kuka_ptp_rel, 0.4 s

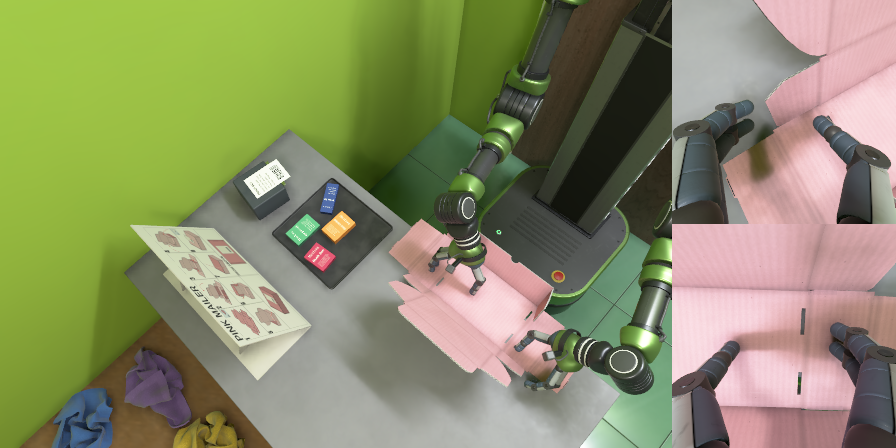R joints -12 15 83 37 -79 87, 606 -46 21, 31 1 -95, 13 -99 3, 100, tips 0 -59 145, 12 58 147, -12 58 146. L joints 15 24 68 53 -100 34, 666 218 45, 51 -35 -79, -55 -84 1, 65, tips 0 42 146, 12 -41 147, -12 -41 147. Torso joints 654. Base. Camera 1033 160 1304, -23 -38 -90, -71 70 -12

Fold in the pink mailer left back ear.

R: PTP_REL {A1 0.00, A2 0.08, A3 -0.15, A4 0.00, A5 0.05, A6 -0.03}
R: GRIP(103.0)
L: PTP_REL {A1 -0.01, A2 0.14, A3 -0.32, A4 -0.02, A5 0.11, A6 -0.12}
L: GRIP(65.8)
